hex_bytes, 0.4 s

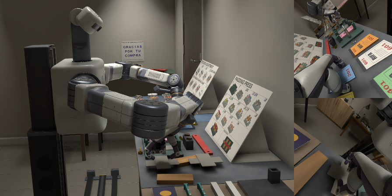R 42 487 1221, 0 100 0, -100 0 -7, 33, tips 15 14 109, 15 81 110, 6 43 74, -10 41 66, -21 39 59. L 130 507 1725, 0 100 0, -7 0 100, 59, tips 15 -10 124, 24 -83 125, 6 -84 126, -10 -40 66, -22 -39 60. Base. Camera 1328, -1 21 98, 100 3 0

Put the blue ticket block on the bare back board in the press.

800800800800800800A6C8008008008008008008008008008008008008008008008007FD82B8008008006808007E18008008218008008217FF800800800800800800800800800
